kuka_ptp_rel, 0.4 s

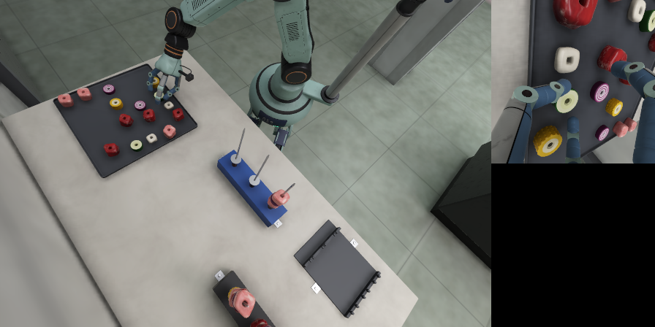R joints 71 15 116 68 47 -71, 286 -424 34, 57 -10 -82, 53 -72 46, 69, tips 0 -12 147, 50 29 147, -51 29 147. Torso joints 63. Base. Camera 773 -45 743, -44 0 -90, -32 93 16

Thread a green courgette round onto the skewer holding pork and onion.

PTP_REL {A1 -0.36, A2 0.94, A3 0.32, A4 1.26, A5 -0.70, A6 -1.49}
GRIP(67.0)
SET_thumb({thumb_x 0.0, thumb_y 2.2, thumb_z -0.1})
SET_middle({middle_x 4.1, middle_y -3.1, middle_z 0.4})
